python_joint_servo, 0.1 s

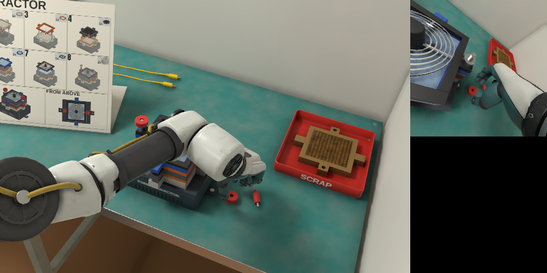R joints 12 44 63 49 -45 -10, 446 -594 44, 0 0 -100, 98 -20 0, 36, tips 15 21 124, 23 72 125, 6 72 125, -10 40 66, -21 39 59. Torso joints 451. Base. Camera -126 -735 733, 68 25 -69, 39 -92 6
arm.servo_j([0.202, 0.763, 1.091, 0.857, -0.778, -0.173])
arm.gripper.move(0.036)
arm.move_thumb(0.015, 0.021, 0.124)
arm.move_index(0.023, 0.072, 0.125)
arm.move_middle(0.006, 0.072, 0.125)
arm.move_ring(-0.010, 0.040, 0.066)
arm.move_little(-0.021, 0.039, 0.059)
torso.move(0.451)
base.move(0.000, 0.000, 0.000)

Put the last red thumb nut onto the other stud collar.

arm.servo_j([0.247, 0.729, 1.001, 0.861, -0.748, -0.243])
arm.move_middle(0.006, 0.073, 0.125)
